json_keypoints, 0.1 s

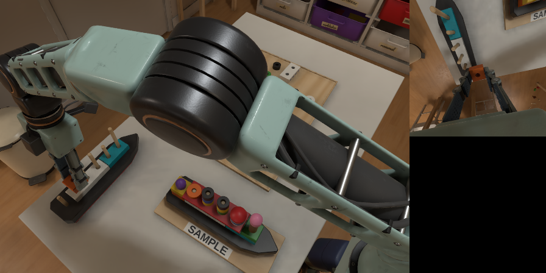R 643 187 172, -3 18 -98, -100 -6 2, 37. Base. Camera 218 230 767, 35 -42 -83, -79 -61 -2
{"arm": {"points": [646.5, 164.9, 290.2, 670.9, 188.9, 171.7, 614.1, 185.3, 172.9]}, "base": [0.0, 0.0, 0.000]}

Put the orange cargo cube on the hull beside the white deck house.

{"arm": {"points": [673.6, 196.1, 270.3, 693.8, 220.7, 152.5, 649.7, 218.3, 152.8]}}
